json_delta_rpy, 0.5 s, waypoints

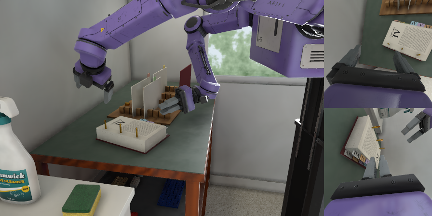R 466 -68 101, 88 40 -26, 21 17 96, 15. L 688 51 209, 21 -62 -76, -87 24 -44, 94. Base. Camera 464 862 436, 1 -94 -34, -100 0 -1

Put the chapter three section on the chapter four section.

{"right": {"position": {"x": 25.5, "y": -51.3, "z": 77.2}, "rotation": {"roll": -15.1, "pitch": 22.4, "yaw": -24.4}}, "left": {"position": {"x": 0.4, "y": 0.6, "z": -0.4}}}
